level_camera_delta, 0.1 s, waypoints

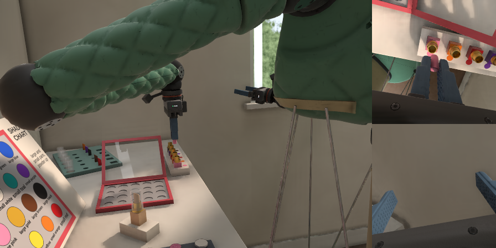R 262 151 1445, -79 -17 58, 59 -1 80, 110. L -52 243 984, 0 100 0, -18 0 98, 11. Base. Camera 1155, -1 20 98, 100 5 0

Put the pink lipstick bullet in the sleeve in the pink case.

R500501501499500499500 L505519498500500500498 B500500500
